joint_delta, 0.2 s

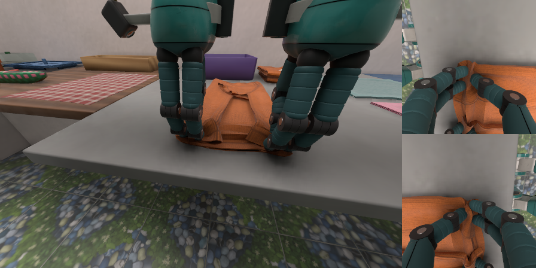R joints 110 50 -79 131 88 -84 -73, 339 -53 20, 0 1 -100, -100 2 0, 3, tips 0 -11 146, 12 8 148, -12 11 147. L joints 110 52 -79 132 -92 84 104, 341 62 21, 0 -1 -100, 100 -1 0, 3, tips 0 10 147, 12 -9 148, -12 -11 147. Torso joints 377. Base. Head 11 34. Camera 180 18 118, 81 16 -56, 20 -98 0

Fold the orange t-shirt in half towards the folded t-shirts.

R498500497499497500500497t500525487i500481490m500481491 L500496496497498503500497t500481490i500516492m500515493 B500500500 E499500
